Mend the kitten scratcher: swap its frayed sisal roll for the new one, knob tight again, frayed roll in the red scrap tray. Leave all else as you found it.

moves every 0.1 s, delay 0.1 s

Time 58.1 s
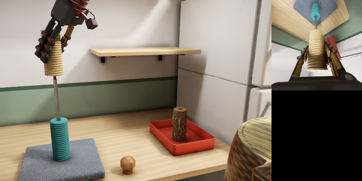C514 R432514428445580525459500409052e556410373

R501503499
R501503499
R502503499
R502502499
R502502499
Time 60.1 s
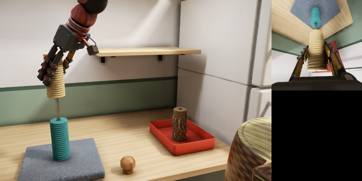C514 R432534428445580525459500409052e548416376

R503530499
R502523499
R502517499
R502511499
R503506499
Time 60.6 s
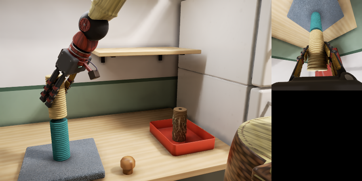C514 R432550428445580525459500409052e541423379

hold
R503499499
hold
hold
R502498499500500500500
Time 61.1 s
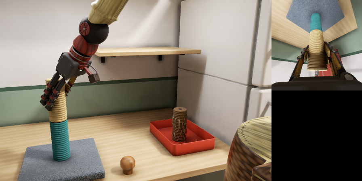C514 R432552428445580524459500409052e540424380

hold
hold
hold
R502498499500500500516
hold
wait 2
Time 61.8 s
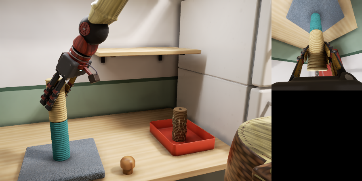C514 R432552428445580525459499409052e540424380

hold
hold
hold
hold
R503495499500500500504
R509488496501500500500
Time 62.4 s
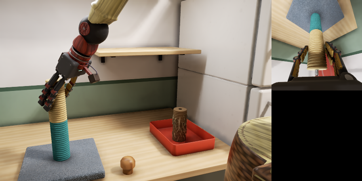C514 R432552428445580525459500409068e540424380

R516478493501500500511
R524467489
R530459486500500500518
R533457485
R535469487498500497505
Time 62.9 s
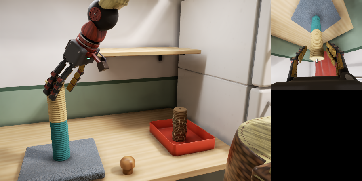C514 R441540424445579525459500409083e552416374

R539497489496501491500
R540523492494502487500
R538539495493503486500
R536544496492503486497
R536544496493503486500
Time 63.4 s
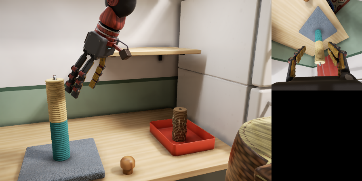C514 R461542419457588520457500410088e560411372

R537542496493503486495
R537542495493503486500
R536543495492503487500
R535543496492503487495
R533540496493503488500
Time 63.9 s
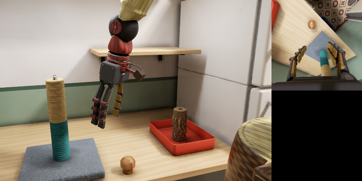C514 R479566418482598510452500412083e551417379

R529533497495502489500
R522524497496502492500
R514515497497502495500
R509508498498501497500
hold
